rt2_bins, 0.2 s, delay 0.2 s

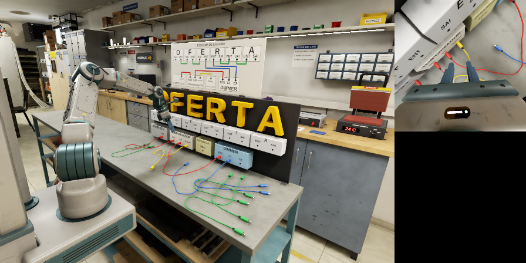R 639 189 1010, 32 -25 -92, -62 -78 -1, 30. Base. Camera -177 -680 1363, 73 61 -29, 65 -76 2

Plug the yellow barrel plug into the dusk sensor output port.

0 107 121 129 127 126 80 186 128 128 128
